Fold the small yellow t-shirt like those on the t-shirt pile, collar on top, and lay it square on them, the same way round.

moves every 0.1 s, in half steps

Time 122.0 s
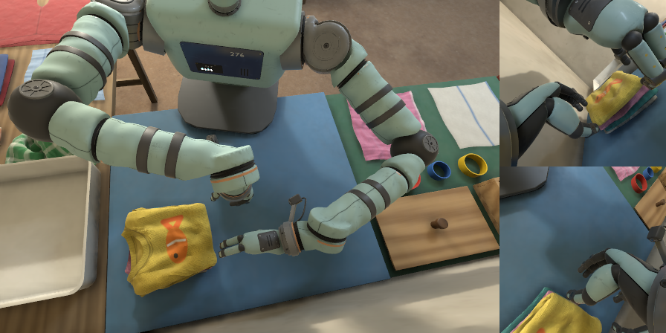C567 R494642288446583490583555510036t513515604i518564605m503564605e429583305 L500643261446583490581555520036t513485605i518437605m503437605e600622313

R514462517503500483500 L521464512503500483500
R510460518502500481500 L521462514504500483500e510442498
R510458520504500481500 L521460514504502481500e508440498
R510456520504500479500 L521456514504502479500
R508466517503500483500 L517466513503500483500
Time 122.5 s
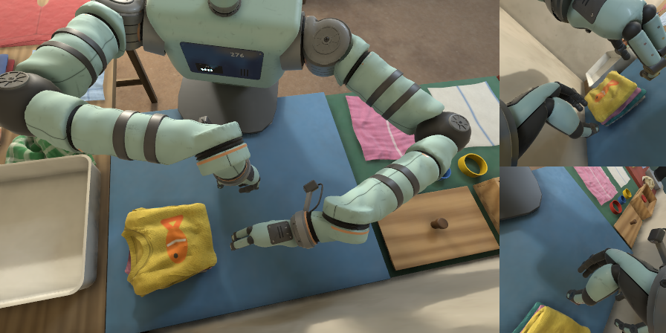C567 R498632293462592492591539511036t513515604i518564605m503564605e424581307 L507633264461592493589540522036t513485605i518437605m503437605e603605314

R502482510 L506482507
L500494502502500498500
hold
hold
R499494506502502498500t500494500i500506500m500506500 L506492509500498498500t500505500i500494500m500494500
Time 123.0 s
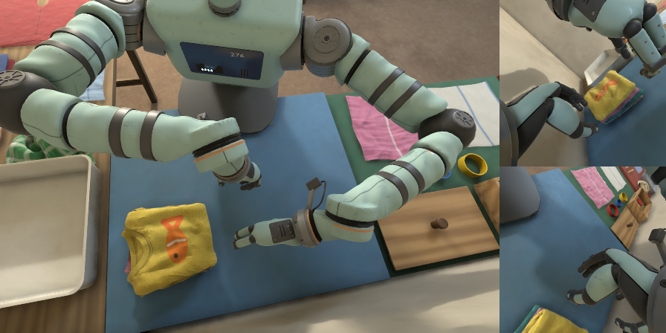C567 R499631293463593493592538512036t513515604i518564605m503564605e423581307 L508632265463593493590537522036t513485605i518437605m503437605e604603314

R500488510501504496500t500489500i500512500m500512500 L517488515501498496500t500511500i500489500m500489500
R501484514499504494500t500484500i500516500m500516500 L527486519501496496500t500516500i500484500m500484500
R503484516498506492500t500483500i500518500m500518500 L533484520503494493500t500517500i500483500m500482500
R503482516500506492500t500484499i500515499m500516500 L537482521503494493500t500516499i500487500m500483500
R503480516500506492500m500510500 L537482521503494493500t500511498
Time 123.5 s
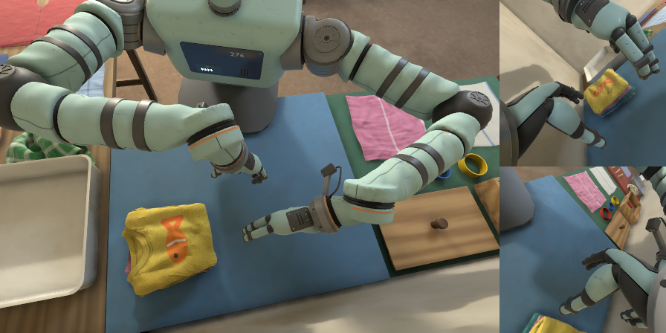C567 R500627297469595495595532507081t513493604i518588605m503587605e420580308 L517629269468595493591532527081t513507604i518414605m503413605e609598321

R506480517500506492500 L540482522504494491500i500495499
R506480519500508492500 L544480525504494491500
R504478520498508492500 L544478525504494491500t500501500
R504478520498506492500 L544480525504494491500
R504478520500506490500 L544480525504492491500
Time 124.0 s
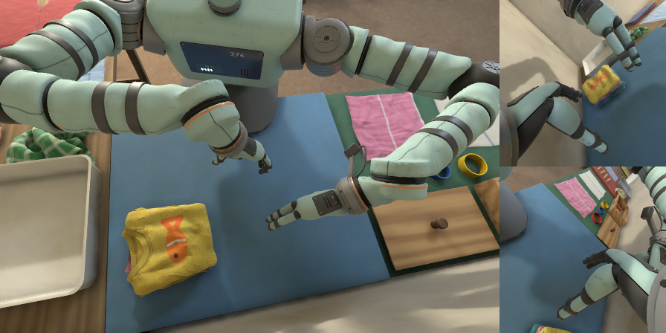C567 R502622302476597496597524501081t513490603i518589604m503589605e418577309 L530624275477597495591524534081t513511603i518411604m503410605e615590332

R504478518500508490500 L544480523504492491500
R504480518500508492500 L541480522503494493500
R504482520500506492500 L540482522503494493500
R506482517500506492500 L538484523505494493500
R503482514501506494500 L533484520505496493500
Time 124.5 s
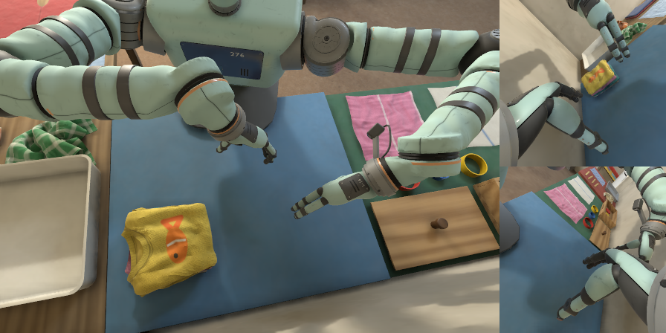C567 R504618306484599497598516494081t513490603i518589604m503589605e416575310 L542620281483599497590517541081t513511603i518411604m503410605e619583344

R503486512501504494500 L528486516503496493500
R502488510499502494500 L523488513501496496500
R500492508500502498500 L512492510
L503494503500500498500
hold
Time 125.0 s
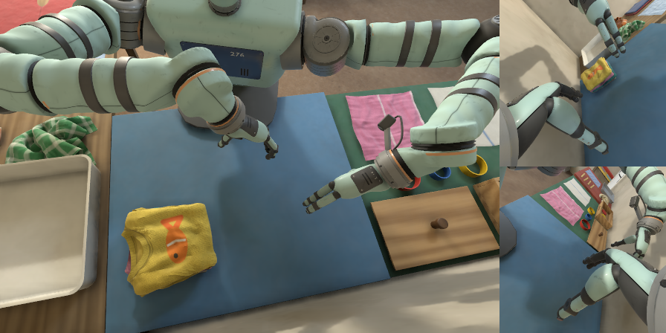C567 R505616307486599498599514492081t513490603i518589604m503589605e415573311 L546618283486599497589514543081t513511603i518411604m503410605e620581349

hold
hold
hold
hold
hold
